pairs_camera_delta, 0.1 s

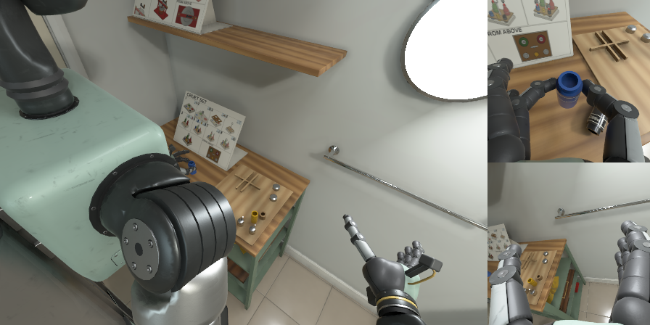R 305 168 509, 31 -47 83, 89 46 -7, 126, tips 0 -75 145, 23 74 147, 0 74 147, -23 74 147. L -245 13 1053, 74 4 67, 52 60 -61, 27, tips 0 24 145, 23 -77 145, 0 -21 146, -23 -78 145. Base. Camera 851, 4 -73 -68

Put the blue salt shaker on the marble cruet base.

R: position x=+0 y=+0 z=+0 rotation rx=+0.0 ry=+0.0 rz=+0.1 index index_x=+0 index_y=+0 index_z=+0 middle middle_x=+0 middle_y=+0 middle_z=+0 ring ring_x=+0 ring_y=+0 ring_z=+0 | L: position x=-55 y=-24 z=+19 rotation rx=+0.7 ry=-8.2 rz=-7.7 grip=-15 thumb thumb_x=+0 thumb_y=-12 thumb_z=-4 index index_x=+0 index_y=+0 index_z=+0 middle middle_x=+0 middle_y=+18 middle_z=-7 ring ring_x=+0 ring_y=-1 ring_z=+0 | base forward=+0 left=+0 turn_left=+0.0
